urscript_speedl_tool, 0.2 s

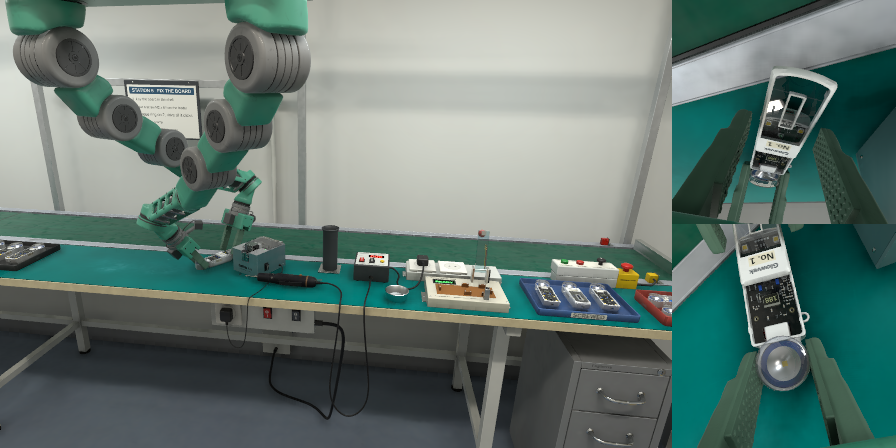R -429 587 1338, 40 80 45, 75 0 -66, 36. L -362 568 1413, -26 92 -29, 74 0 -67, 53. Base. Camera 599, 1 31 95, 100 -2 0

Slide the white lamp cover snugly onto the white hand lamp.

speedl(in_tool([0.000, 0.000, 0.000, 0.00, 0.00, 0.00]), a=5) # right
rq_move(255) # right
speedl(in_tool([0.004, 0.001, 0.004, 0.00, 0.00, 0.00]), a=5) # left
rq_move(125) # left
set_base([0.000, 0.000, 0.00])
